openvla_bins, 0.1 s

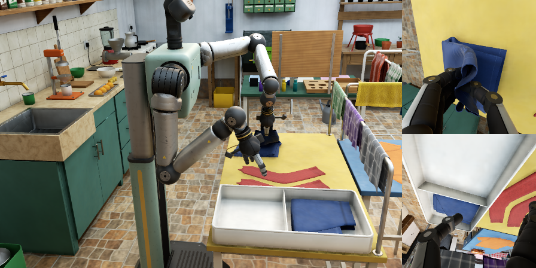R 227 136 1442, 45 85 29, -17 -24 96, 106, tips 0 -21 144, 23 103 128, 0 103 129, -23 104 128. L 340 0 2004, 9 72 69, -13 70 -70, 0, tips 0 -9 136, 23 -15 147, 0 -21 152, -23 -16 147. Base. Camera 869, -4 -93 -37

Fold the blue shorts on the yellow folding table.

128 128 128 128 128 128 215 128 128 128 128 128 128 128 128 128 128 128 128 128 132 126 137 128 127 0 128 128 128 128 128 128 128 128 128 128 128 128 128 128 128
